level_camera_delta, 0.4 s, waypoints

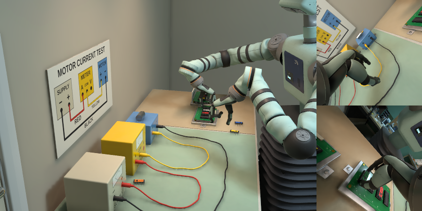R 237 597 1560, 0 100 0, 97 0 -25, 20, tips 13 16 104, 13 60 105, 5 38 53. L 229 516 1187, 0 100 0, 97 0 -26, 30, tips 13 -10 105, 13 -69 105, 5 -37 63. Base. Camera 638, 0 36 93, 100 0 0

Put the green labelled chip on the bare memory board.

R499503497500500500485t501509499i501492498m500500500 L500500500500500500501t500500500i500500500m500500500 B500500500
